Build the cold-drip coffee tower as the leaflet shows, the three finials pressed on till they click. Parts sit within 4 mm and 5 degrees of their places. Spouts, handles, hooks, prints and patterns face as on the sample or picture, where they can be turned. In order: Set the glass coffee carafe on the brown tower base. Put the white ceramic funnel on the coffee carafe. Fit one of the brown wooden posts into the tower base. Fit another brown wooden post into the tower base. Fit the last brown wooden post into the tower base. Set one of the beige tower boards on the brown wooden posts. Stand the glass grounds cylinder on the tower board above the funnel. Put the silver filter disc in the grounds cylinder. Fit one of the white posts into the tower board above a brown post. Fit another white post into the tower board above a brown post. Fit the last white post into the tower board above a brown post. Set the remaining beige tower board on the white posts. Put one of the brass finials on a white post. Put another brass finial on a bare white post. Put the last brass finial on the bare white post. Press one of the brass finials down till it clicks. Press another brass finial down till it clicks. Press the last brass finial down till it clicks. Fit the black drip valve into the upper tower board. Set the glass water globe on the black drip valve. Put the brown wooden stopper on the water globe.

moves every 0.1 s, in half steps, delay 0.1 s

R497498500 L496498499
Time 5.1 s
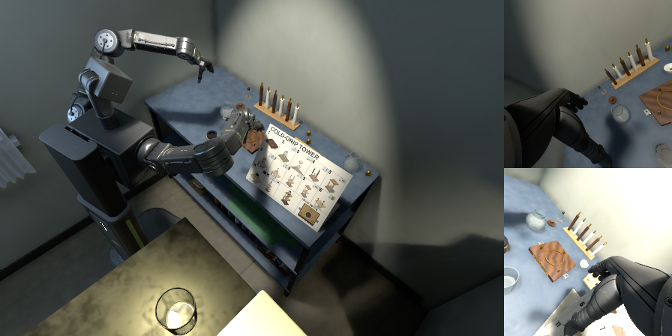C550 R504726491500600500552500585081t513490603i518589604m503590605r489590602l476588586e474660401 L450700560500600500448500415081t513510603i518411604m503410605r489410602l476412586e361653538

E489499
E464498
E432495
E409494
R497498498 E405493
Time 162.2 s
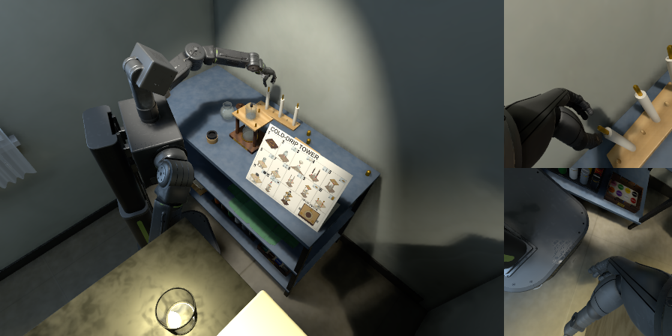C550 R424872373440578482572562532081t513490603i518589604m503590605r489590602l476588586e425750362 L529739605508599507422511438033t513483605i520438605m505438605r492466555l482467550e437681567

L500514497
L500530497
L500548497
L500558497
L500562497
L497564498
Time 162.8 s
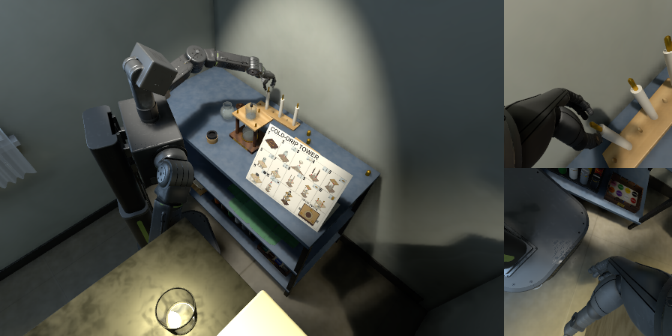C550 R424872373440578482572562532081t513490603i518589604m503590605r489590602l476588586e425750362 L530747605508599507422510438033t513483605i520438605m505438605r492466555l482467550e439686567

L497556498
L498542499e513518492
L498526499
L498516499
hold
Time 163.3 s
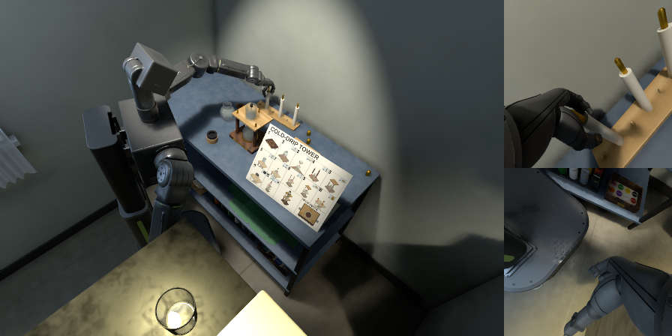C550 R424872373440578482572562532081t513490603i518589604m503590605r489590602l476588586e425750362 L530757605508599507422511438033t513483605i520438605m505438605r492466555l482467550e441690566

hold
hold
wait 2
Lt500494500i500504500m500505500
hold
Lt500494500i500505500m500505500
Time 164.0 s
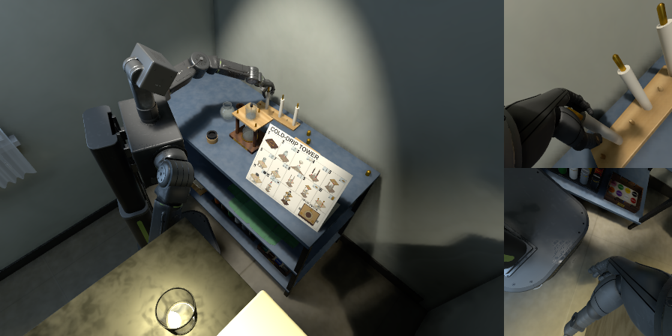C550 R424872373440578482572562532081t513490603i518589604m503590605r489590602l476588586e425750362 L530758605508599507422511438031t513482605i520439605m505439605r492466555l482467550e441691565

Lt500495500i500505500m500505500
Lt500495500i500504500m500505500
Lt500495500i500505500m500505500
Lt500494500i500505500m500505500
Lt500499499i500505500m501500500
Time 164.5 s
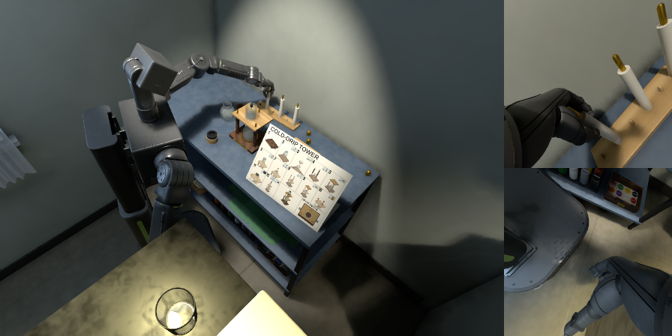C550 R424872373440578482572562532081t513490603i518589604m503590605r489590602l476588586e425750362 L530758605508599507422511438016t513475605i520446605m505447606r492466555l482467550e441691565

Lt500494498i500501499m500502499
Lt501489496i499502498m500504497r500500498l500499499
Lt501486496i499503498m500505497l500500498
Lt501490497m500504498r500500497
L500488497l501500498
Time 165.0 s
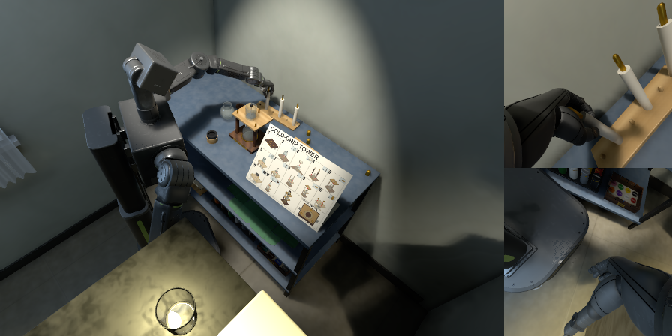C550 R424872373440578482572562532081t513490603i518589604m503590605r489590602l476588586e425750362 L530758605508599507422510438014t513473604i520446605m505447605r492466554l482467549e441691565

L498472499m500505498r500500498l501500498
L498450499r500500498
L497432498t501490497r500500498l500500498
L497412493r500500498l500500498
L496392488500502500500i499505499r500500498
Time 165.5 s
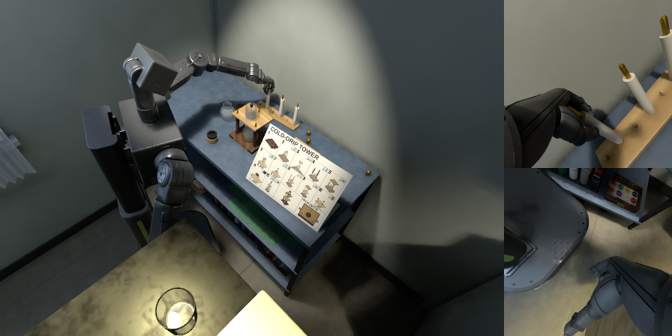C550 R424872373440578482572562532081t513490603i518589604m503590605r489590602l476588586e425750362 L530750605508599507422511438014t513473604i520446605m506447605r492466551l483467546e438686567

L494376481m499506498r500500498l500499498e474438509
L492370470500504500500t501489497r500499498e472428505
L487370459500504500500t501488497
L485374445t501488496i499506498l500499499
L481380433500504500500r500499499
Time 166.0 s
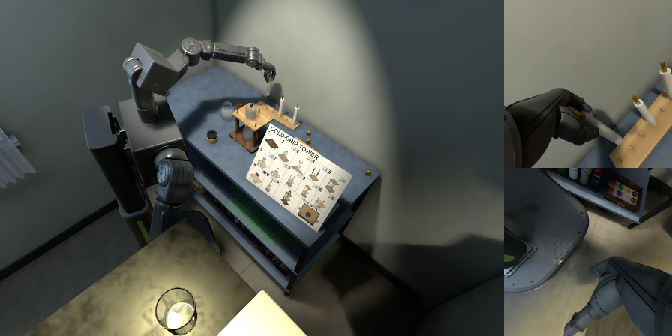C550 R424872373440578482572562532081t513490603i518589604m503590605r489590602l476588586e425750362 L528725600509599507421511440013t513473605i520446605m505447605r492466548l482466544e432672568

L480388420m500506498
L477400408499504502500
L475410397e472446490
L472422387499504502500e476448488
L469436380e480450486
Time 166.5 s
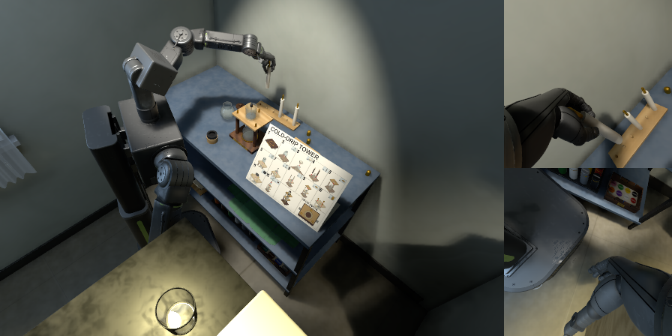C550 R424872373440578482572562532081t513490603i518589604m503590605r489590602l476588586e425750362 L525706584509599507420511441013t513473604i520447605m505447605r492465547l482465543e426663568

L468448375500504500500
L467460369
L467472367500504500500
L467482367e506464477
L467498367499504502500e513466475
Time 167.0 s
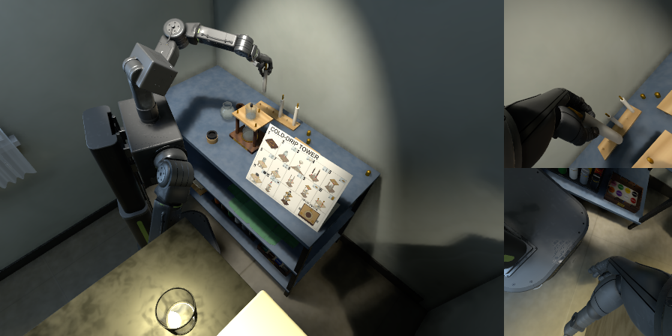C550 R424872373440578482572562532081t513490603i518589604m503590605r489590602l476588586e425750362 L519695559509599507418512443013t513473604i520447605m505447605r492465547l482465543e423654565

L467512367e519464469
L468534375499504502500e524460463
L472556390e531468463
L479566419499504502500e531484473
L486562451
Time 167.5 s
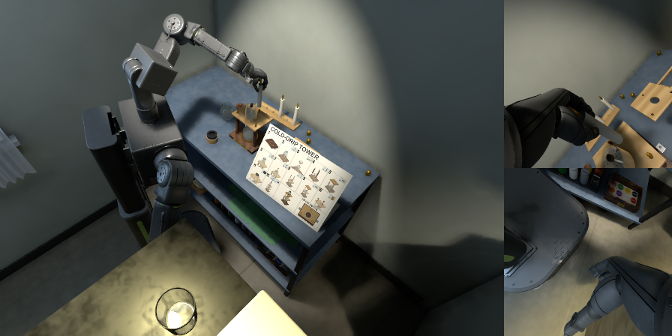C550 R424872373440578482572562532081t513490603i518589604m503590605r489590602l476588586e425750362 L512700531509599507417512445013t513473604i520447605m505447605r492465547l482465543e428646558

L492548477
L494532491
L496516495
hold
hold
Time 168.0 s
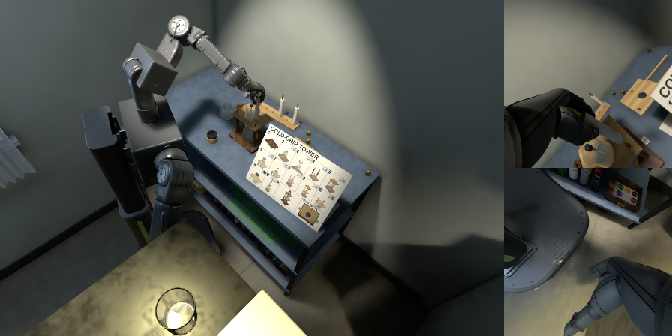C550 R424872373440578482572562532081t513490603i518589604m503590605r489590602l476588586e425750362 L511708527508599507417511446013t513473604i520447605m505447605r492465547l482465543e430647557

L498500499
hold
Lt500488497r499499499
hold
hold
L496508499
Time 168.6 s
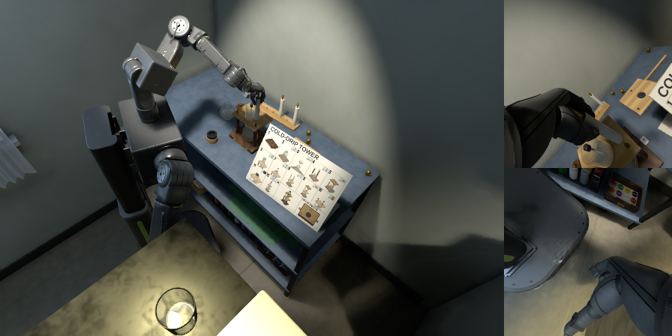C550 R424872373440578482572562532081t513490603i518589604m503590605r489590602l476588586e425750362 L511709526508599507416511446013t513473605i520447605m505447605r491464547l482465543e430647557

L494520501
L494532501
L496536502
L497536500
L497532500
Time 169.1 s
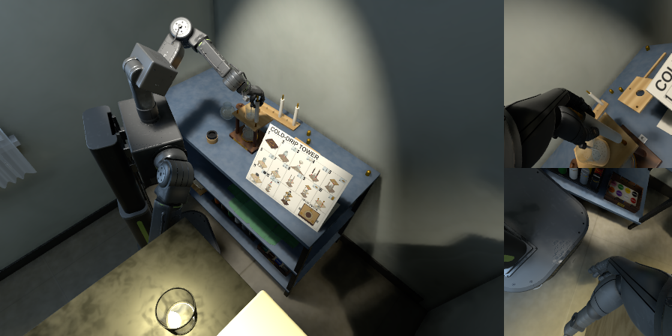C550 R424872373440578482572562532081t513490603i518589604m503590605r489590602l476588586e425750362 L510714526508599507416511446013t513473605i520447605m505447605r491464547l482465543e432649558

L496520499
L497510500501500498500
hold
hold
hold
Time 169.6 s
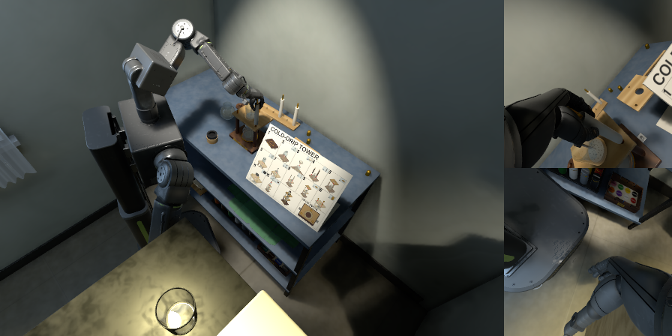C550 R424872373440578482572562532081t513490603i518589604m503590605r489590602l476588586e425750362 L510717526509599507417511446013t513473605i520447605m505447605r491464547l482465543e433651559

Lt500491497i500504499m500505498
Lt500497499i500501499m500502499
Lt500501500i500499500m500499500
L498500499t500501500i500499500
Lt500502500i500498500m500498500
Lt500502500i500497500m500497500
Lt500507500i500494500m500494500r500501501l500500501
Lt500508500i500493501m500493500l501502502
Li500496501r500500504l500502504
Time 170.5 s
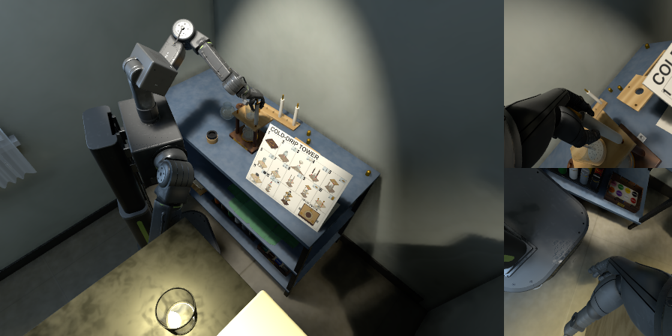C550 R424872373440578482572562532081t513490603i518589604m503590605r489590602l476588586e425750362 L510717526509599507417511446027t512480605i520440605m505441605r491465547l482466544e433651559

Lr500501503l500501503
Lr500501506
Ll501500501
Ll501500501
L497500500502500497500r500500502l500500501
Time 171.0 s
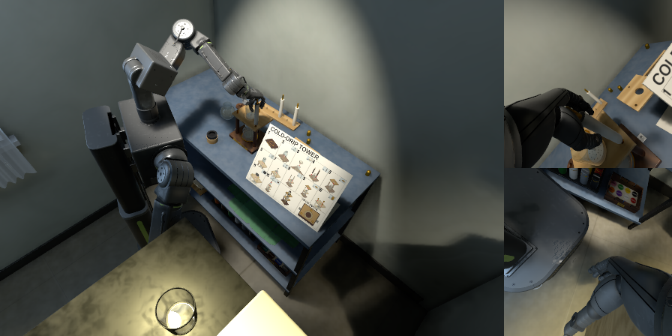C550 R424872373440578482572562532081t513490603i518589604m503590605r489590602l476588586e425750362 L510717526509599507417511446033t512483605i520438606m505438605r491466554l482467547e433651559

L496502499504500491500l500500501e500494497
L496502499506500487500l500500501
L495502497509500487500l501500501
L495502497509500487500l500500501
L497502498509500487500l500500501
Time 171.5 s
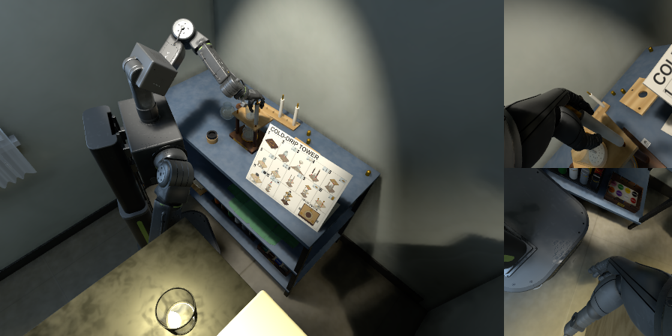C550 R424872373440578482572562532081t513490603i518589604m503590605r489590602l476588586e425750362 L510718526515598511418519447033t512483605i520438606m505438605r491466555l482467548e433650558

L496502499508500486500l500500501
L496504499508500486500
L496508499506500487500l501500501
L497514498506500492500
L498518499
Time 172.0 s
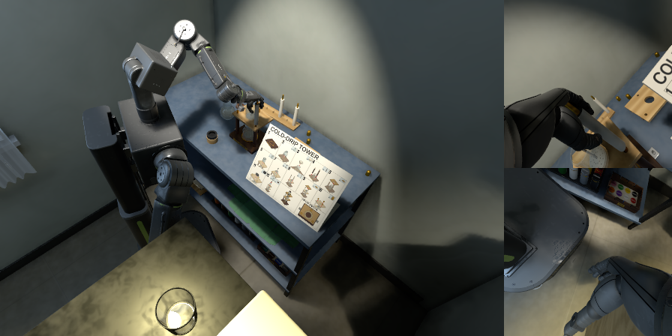C550 R424872373440578482572562532081t513490603i518589604m503590605r489590602l476588586e425750362 L510719526525595517420530448033t512483605i520438606m505438605r491466555l482467550e435652558

L502522501
L503528502
L502534504
L500538503500500500500i500500499e516516499
L499540504m501500500
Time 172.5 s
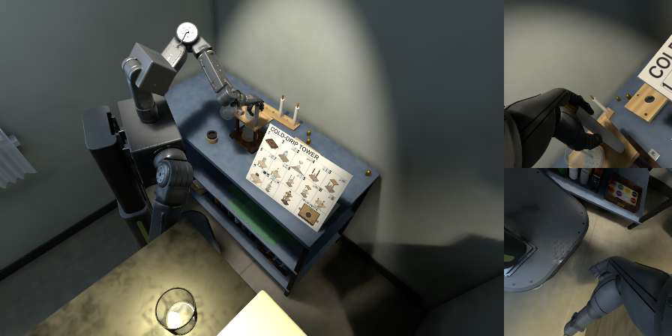C550 R423872373440578482572562532081t513490603i518589604m503590605r489590602l476588586e425750362 L511723526526595518420531448033t512483605i520439606m505438605r491466555l482467550e437655558

L499532504
hold
Lm500501500
hold
hold
R512504518504498498500
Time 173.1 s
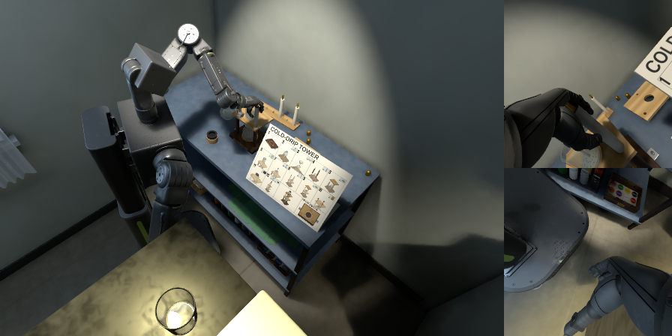C550 R423872373440578482572562532081t513490603i518589604m503590605r489590602l476588586e425750362 L511725526527595518421532449032t512483605i520438605m506439605r491466555l482467550e438655558

R524510536508496496500 L500516503i500500501
R543518564512492489500 L502504504
R557524582516488487500 L502492504
R574526593518484485500 L502474504m500499500
R584526596517482483500 L499456502e480474498
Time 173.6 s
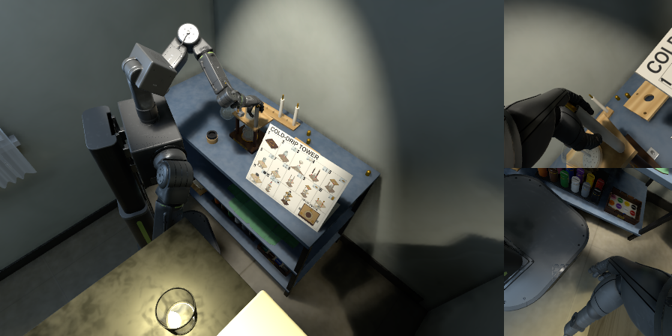C550 R432876385446583486573554541081t513490603i518589604m503590605r489590602l476588586e430755367 L511724527526595518420531448032t512483605i520438606m506439605r491466555l482467550e437655558

R595522591514478483500 L497442500e476468496
R603518582512478484500 L496438499e473468496
R614514568506476487500 L497438498e473470496
R622508552502476490500 L498438499e473472496
R630502530499476492500 L498438499e476474496
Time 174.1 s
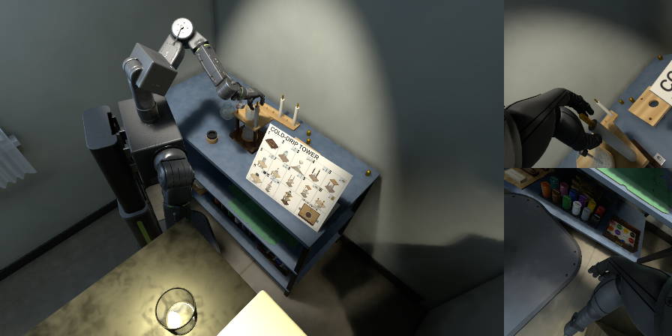C550 R452880401457589485571544555081t513490603i518589604m503590605r489590602l476588586e441760375 L511713527526595518420531449033t512483605i520438606m506438605r491466555l482467550e433649558

R634494508495478494500 L498436499e476474496
R636486483488482496500 L498430499e475474494
R633478467484484498500 L498418499e470470491
R628470453481488499500e586474509 L496400499501500498500e466466489
R620466448481492499500e574472506 L494388498e461454480
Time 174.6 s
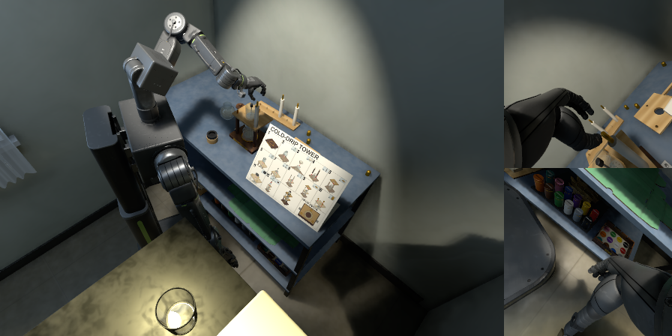C550 R480878400462589474564545562081t513490603i518589604m503590605r489590602l476588586e464759381 L511698527526595517420531448033t512483605i520438606m506438605r491466555l482467550e427644557

R616460440478496499500 L492392497e460448470
R611456436478498499500 L493410495501498498500e468456473
R607450431477502501500 L495456497e485478482
R604446432477504501500 L497498498e501496496
R601440429476506500500 L497518500
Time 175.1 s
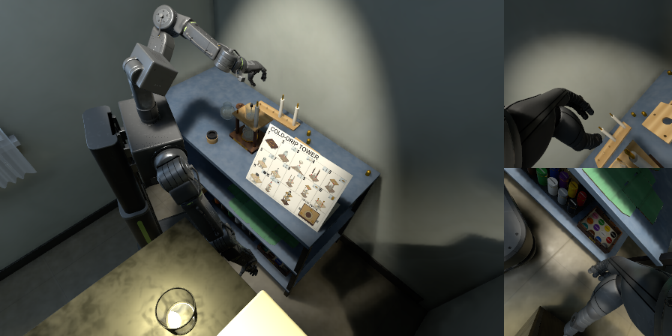C550 R503869386463584460562554556081t513490603i518589604m503590605r489590602l476588586e477753381 L510681526527595518421532448033t512483605i520438606m506438605r491466555l482467550e420635552

R597436429477508498500
R592430425477510498500
R589426426478512497500
R586422426478514497500
R583418427478516497500 L497500500
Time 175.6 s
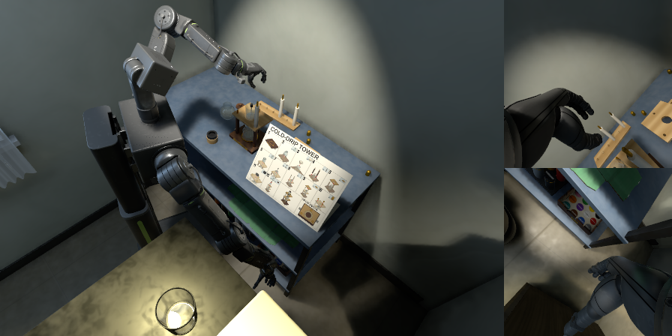C550 R525854369460576449567562541081t513490603i518589604m503590605r489590602l476588586e488744377 L510683526527595519421532448033t512483605i520438606m506438605r491466555l482467550e420636552

R579412429476518496500
R576408431476520496500
R572404433477522494500
R570400435477524494500
R567396440480526493500
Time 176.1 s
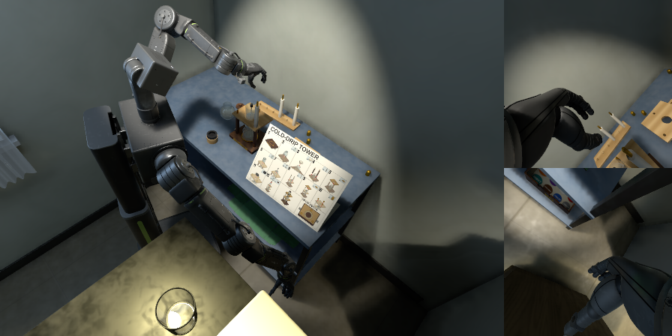C550 R541835355454569443573565520081t513490603i518589604m503590605r489590602l476588586e495734373 L510684526526595519421532448033t512483605i520438606m506438605r491466555l482467550e420636552

R562396446481526492500
R541424463487518494500
R520458482
hold
R500494500
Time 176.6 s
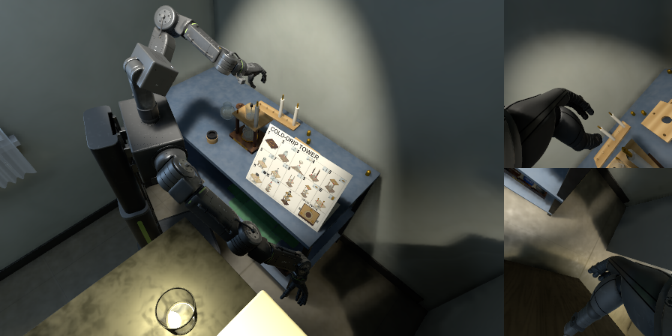C550 R550822347450566444577563506081t513490603i518589604m503590605r489590602l476588586e498728370 L510684526526595519421532448033t512483605i520438606m506438605r491466555l482467550e420636552

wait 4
R497496500 L496498502
L495498504
hold
R496496502 L496500502
hold
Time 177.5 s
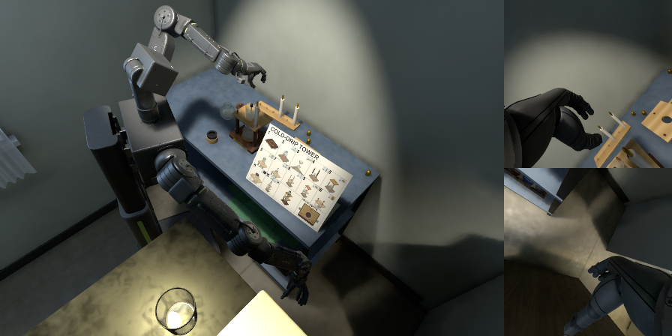C550 R550821347450566443577563506081t513490603i518589604m503590605r489590602l476588586e498728370 L510683527527595519421532448033t512483605i520438606m506438605r491466555l482467550e420636553

hold
hold
R518460488495510497500
R539420479491520491500e520460492
R558388477489526488500e525444488
R562378488490526486500
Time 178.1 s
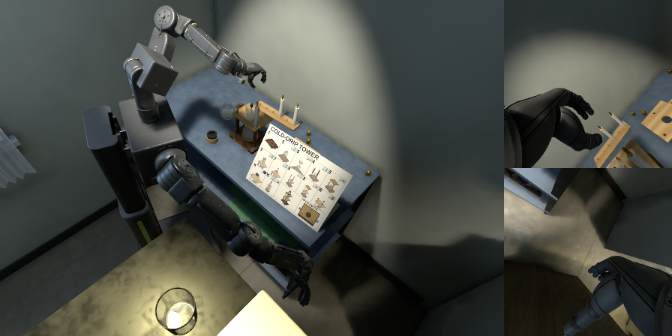C550 R554814345448566445579561499081t513490603i518589604m503590605r489590602l476588586e500723368 L510684526526595519421532448033t512483605i520438606m506438605r491466555l482467550e420636553

R564378503494524484500
R564378520498522482500
R562382537501516481500
R563386549504512481500
R562392561507506480500
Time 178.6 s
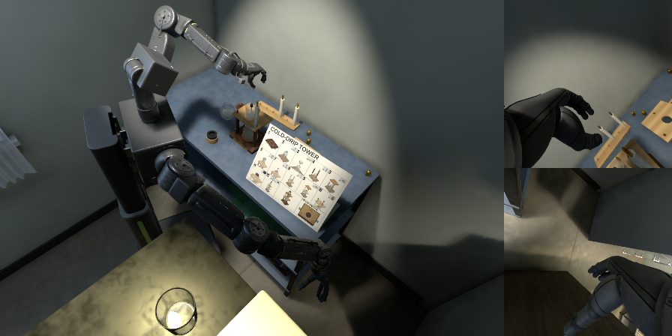C550 R566792347448570451584552486081t513490603i518589604m503590605r489590602l476588586e503713366 L510684526526595519421532448033t512483605i520438606m506438605r491466555l482467550e420636553

R561396570509500480500
R558400577509496480500
R557402582509494480500
R552404586512492479500e518462515
R549402586512490479500
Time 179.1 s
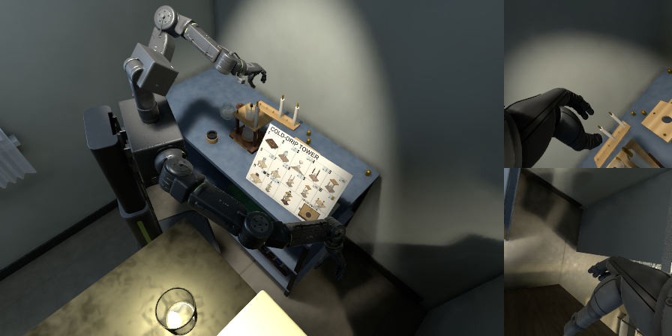C550 R581769363460580456591539488081t513490603i518589604m503590605r489590602l476588586e507704367 L510684526526595519421532448033t512483605i520438606m506438605r491466555l482467550e420636553

R546402588512488479500
R543402589512486479500
R537400590512484479500
R533398589511482478500
R530396590511482478500
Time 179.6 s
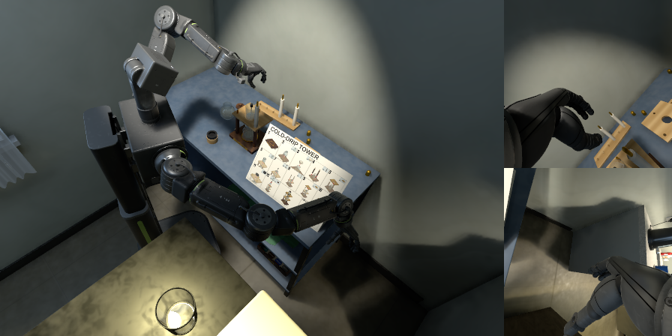C550 R590751380475588460596527499081t513490603i518589604m503590605r489590602l476588586e509698370 L510684526526595519421532448033t512483605i520438606m506438605r491466555l482467550e420636553

R526396589512482476500
R523394589512482476500
R518394586512482476500
R513392585512480476500e512466518
R509390585510480475500
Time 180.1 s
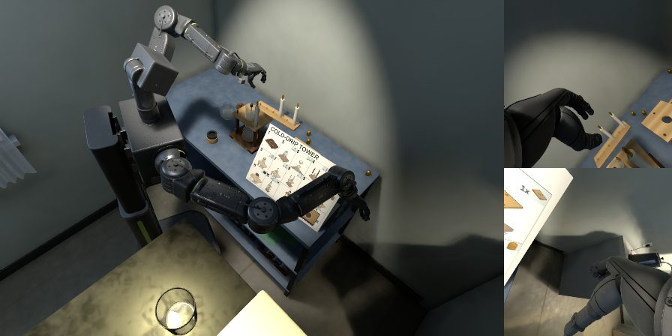C550 R597728400496594466599509514081t513490603i518589604m503590605r489590602l476588586e511691373 L510684527526595519421532448033t512483605i520438606m506438605r491466555l482467550e420636553

R505388584510480475500
R499388582509480477500
R495392577509480477500
R492398570509480477500
R490414559507484480500
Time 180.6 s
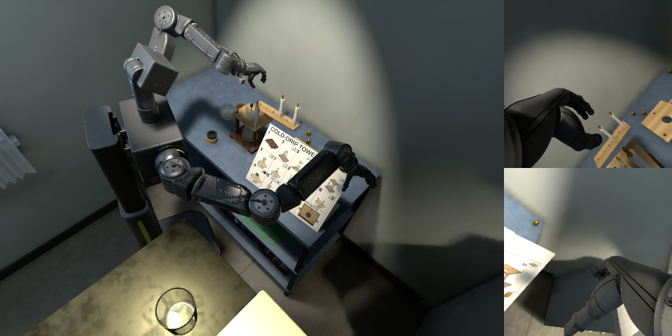C550 R599705417517595473595491529081t513490603i518589604m503590605r489590602l476588586e513685377 L510684527526595519421532448033t512483605i520438606m506438605r491466555l482467550e420636553

R491432545506488485500
R492458529
hold
hold
hold
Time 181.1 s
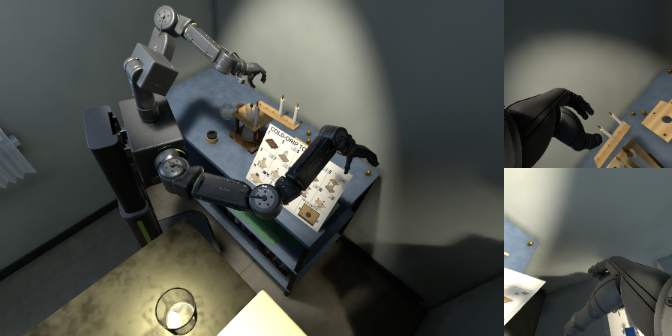C550 R598695425527594478592482535081t513490603i518589604m503590605r489590602l476588586e513683378 L510684527526595519421532448033t512483605i520438606m506438605r491466555l482467550e420636553

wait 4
R497500498
hold
hold
R497498500
hold
hold
hold
Ri501500500r500493501l500499501
Rm501500500r500468497l501483506
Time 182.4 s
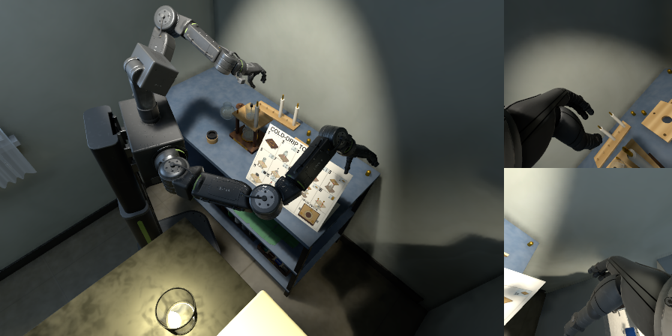C550 R598695424526594478592482535081t513490603i518589604m503590605r489590602l476588586e513683378 L510684527526595519421532448033t512483605i520438606m506438605r491466555l482467550e420636553

Ri502500500m502500500r501447476l505456499
Rr502454458l506447476
Rr501476461l504464460
Rr500496477
Rr500499493l500501485
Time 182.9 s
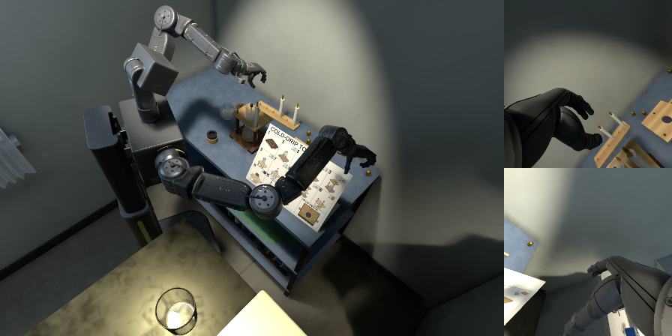C550 R598695424526594478592482535081t513490603i520589604m505590605r491534566l482532567e513683378 L510684527526595519421532448033t512483605i520438606m506438605r491466555l482467550e420636553

Rr501500498l500500496
Rr501500498l501500498 B500500502
Rr501500498 B500499509
Rr500500497 B499497520
Rl500500499 B499496531
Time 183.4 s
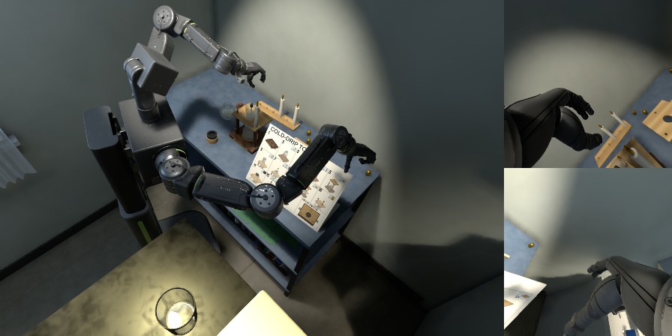C550 R599695429527594479591482537081t513489603i520589604m505590605r492534557l482533551e515683380 L508684529526595519422532446033t512483605i520438606m506438605r491466555l482467550e417636552

B499495540
B499494549
B499493558
B499492565
B499491571
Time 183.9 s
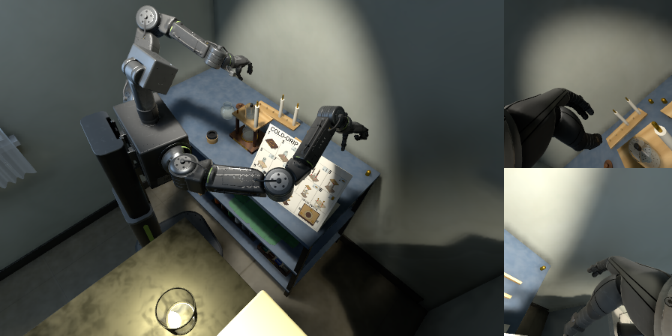C550 R600695463531594484583482553081t513489603i520589604m505590605r492534555l482533550e526683399 L492684544522595524434532432033t512483605i520438606m506438605r491466555l482467550e398636550

B498491576
B498490579
B498490581
B499490582
B499490582
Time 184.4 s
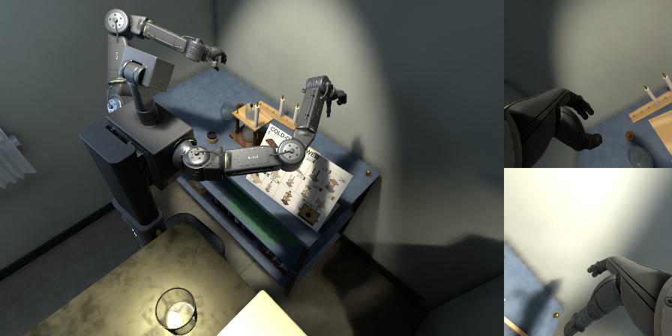C550 R590695508534594492566482573081t513489603i520589604m505590605r492534555l482533550e535683424 L465684558515595529454532418033t512483605i520438606m506438605r491466555l482467550e376636542

B498490580
B498490577
B499491571
B499492565
B499493558
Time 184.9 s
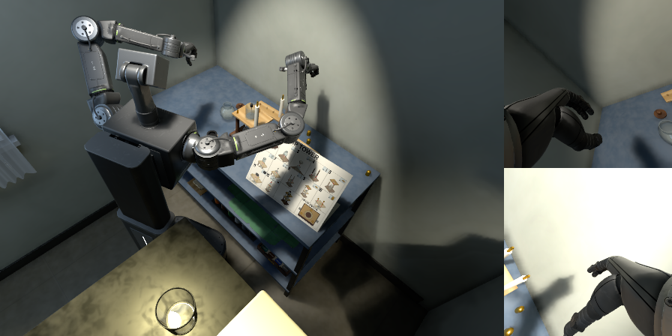C550 R567695553534594502543482588081t513489603i520589604m505590605r492534555l482533550e538683458 L433683566507595532478532408033t512483605i520438606m506438605r491466555l482467550e351636525

B499494550
B499495541
B499496531
B499497521
B500499511
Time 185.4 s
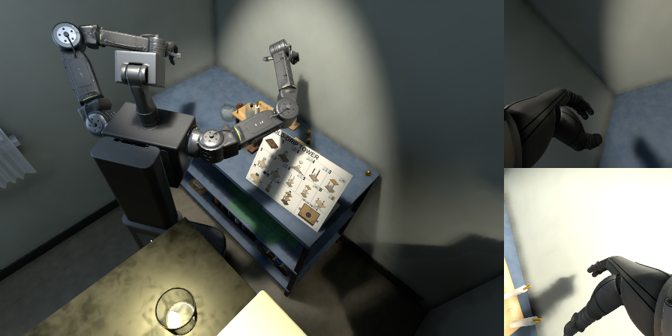C550 R549695575534594508528482594081t513489603i520589604m505590605r492534555l482533550e534683479 L414684567501595532493532406033t512483605i520438606m506438605r491466555l482467550e339636511

hold
hold
hold
hold
R493490480500502502500t500501500i500497501m500499500e506490490
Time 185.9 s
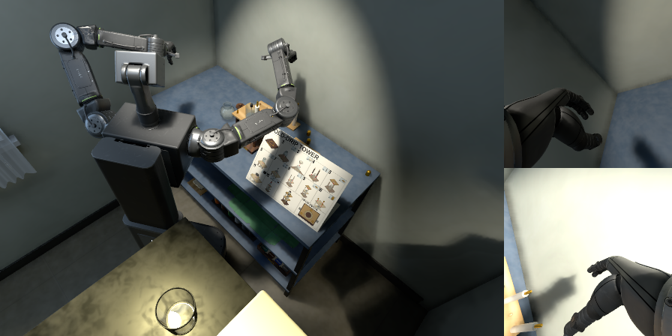C550 R548695576534594508528482594081t513489603i520589604m505590605r492534555l482533550e534683480 L413684567501595532494532406033t512483605i520438606m506438605r491466555l482467550e338636510

R489480462502506504500t500506501i500491501m500493500e515482470
R480470437502510508500t500511501i500486501m500488500e524474449
R478472429502514512500t500515501i500488500m500488500e524466443
R485502472503516516500t500513500i500489500m500488500e507470476
R499538528503516516500t500512500i500489500m500488500e485478523
